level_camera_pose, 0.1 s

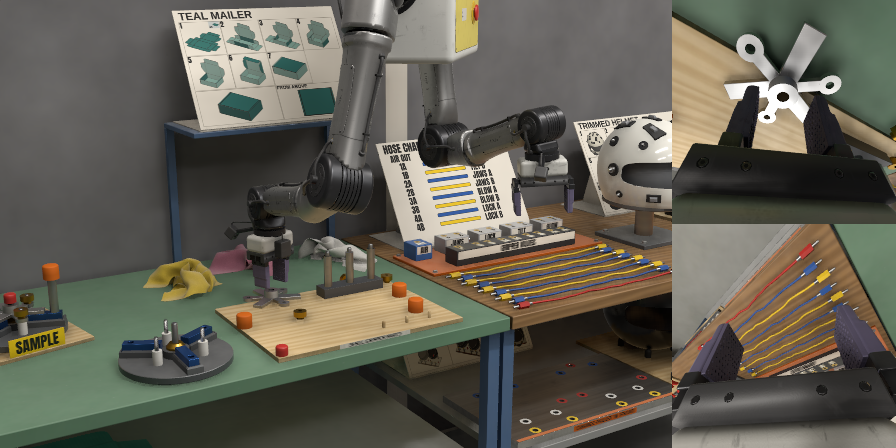R 423 451 1875, 6 100 3, -100 5 5, 94. L -153 615 1931, 0 100 0, 64 0 77, 47. Base. Camera 672, 0 25 97, 100 2 0
R606613719506600503400505505094 L462654733500600500564500577047 B500500500

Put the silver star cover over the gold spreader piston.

L461655733
